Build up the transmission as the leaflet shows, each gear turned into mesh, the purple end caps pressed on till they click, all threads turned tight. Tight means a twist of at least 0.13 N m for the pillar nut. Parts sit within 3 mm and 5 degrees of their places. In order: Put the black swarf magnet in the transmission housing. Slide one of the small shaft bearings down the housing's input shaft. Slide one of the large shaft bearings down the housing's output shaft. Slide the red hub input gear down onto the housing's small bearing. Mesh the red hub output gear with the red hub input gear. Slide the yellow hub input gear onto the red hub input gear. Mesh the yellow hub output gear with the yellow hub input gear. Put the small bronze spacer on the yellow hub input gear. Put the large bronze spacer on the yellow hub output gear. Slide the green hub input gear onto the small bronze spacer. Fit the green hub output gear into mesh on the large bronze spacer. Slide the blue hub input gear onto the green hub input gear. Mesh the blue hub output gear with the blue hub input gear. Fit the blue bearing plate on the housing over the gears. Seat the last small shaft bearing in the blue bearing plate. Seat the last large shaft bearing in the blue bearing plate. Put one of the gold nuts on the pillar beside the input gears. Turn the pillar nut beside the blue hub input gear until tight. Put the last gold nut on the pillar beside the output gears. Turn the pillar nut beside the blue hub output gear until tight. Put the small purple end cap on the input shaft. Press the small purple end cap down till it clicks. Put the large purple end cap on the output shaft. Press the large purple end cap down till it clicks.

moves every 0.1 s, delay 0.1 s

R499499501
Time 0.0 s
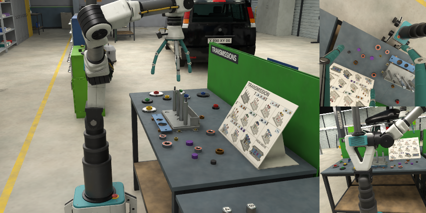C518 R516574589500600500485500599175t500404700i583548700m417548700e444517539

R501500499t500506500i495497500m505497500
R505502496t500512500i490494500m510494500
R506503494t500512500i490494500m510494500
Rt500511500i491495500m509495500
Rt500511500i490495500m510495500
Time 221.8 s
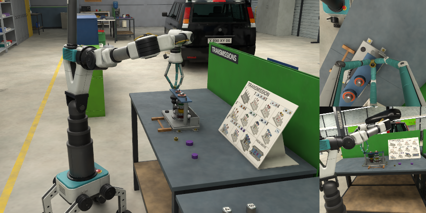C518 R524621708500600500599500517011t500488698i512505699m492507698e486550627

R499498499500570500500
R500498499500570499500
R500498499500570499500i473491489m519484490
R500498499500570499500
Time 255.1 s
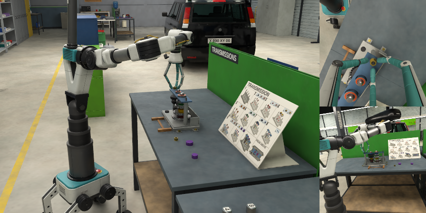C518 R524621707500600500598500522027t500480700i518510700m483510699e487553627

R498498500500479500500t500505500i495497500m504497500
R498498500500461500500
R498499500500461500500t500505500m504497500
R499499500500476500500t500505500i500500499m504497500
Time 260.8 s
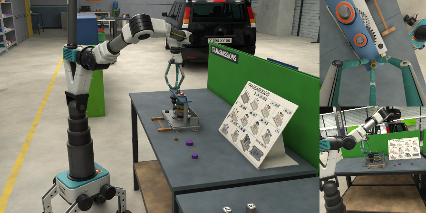C518 R524621707500600500423500564026t500481699i517509699m483510700e479528633

R498499500500429500500
R498499500500429500500
R498499500500429500500
R499498501500429500500
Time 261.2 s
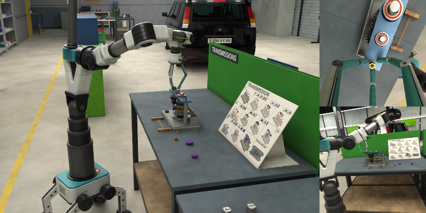C518 R524621707500600500401500489026t500481699i517509699m483510700e482536629

R499499500500429499500
R498499500500429499500
R498499500500428499500
R498499500500428500500
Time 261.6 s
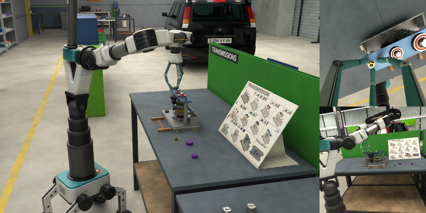C518 R524621707500600500439500421026t500481699i517509699m483510700e484543628

R499498500500429500500
R499498500500429500500
R499498501500429500500
R498499501500429500500
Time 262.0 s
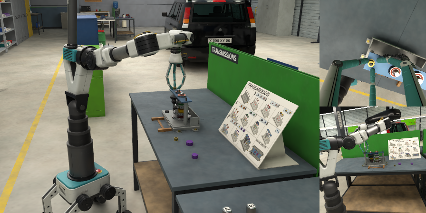C518 R524621707500600500515500401026t500481699i517509699m483510700e485547627

R499499500500429500500e504515498
R499498500500429500500
R498499500500428500500
R498499500500428500500t500504500i496498500m505497500
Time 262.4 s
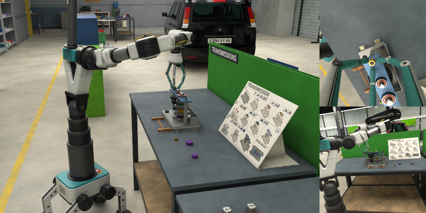C518 R524621707500600500582500442026t500480699i517509699m483510700e486551627

R498499501500428500500
R499498500500441500500t500504500i496498500m505497500
R499498500500462500500t500504500i499500500m505497500
Rt500504501i500499500m505497500
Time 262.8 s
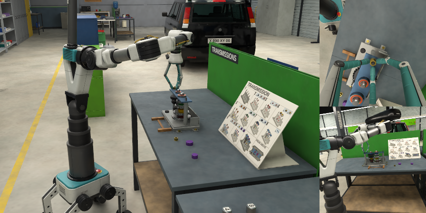C518 R525621707500600500599500513017t500485699i514510700m488507700e487553627

Rt500499501m505497500
R498499500t500498500m505497500
Rt500506498i494494498m506497498
Rt500514495i485489494m514492493
Rt500516495i483488493m516490492
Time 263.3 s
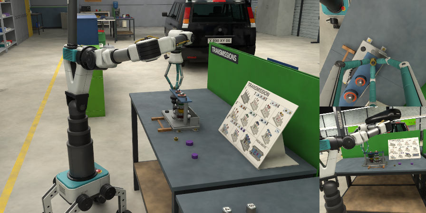C518 R525621707500600500597500522014t500486700i514510700m492504700e487553626

Rt500511496i488489494m512492494
Rt500508498i494490497m508494496
Rt500507498i497491498m506495497
R498496501t500506498i498492498m505496497
R498493501i499492499m505496498
R498490501t500505499i500492499m504497498
